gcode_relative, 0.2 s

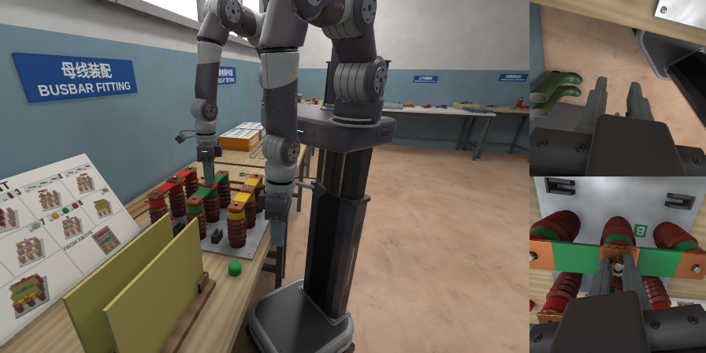R 371 -113 1023, 0 0 -100, 49 87 0, 16. L 324 227 983, 0 0 -100, -70 -72 0, 27. Base. Camera 618 631 1351, -49 -78 -39, -85 53 1

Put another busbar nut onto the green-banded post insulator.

T1 G91 G1 X1.2 Y0.8 Z-0.1 A0.0 B-0.2 C-25.1 S9.3
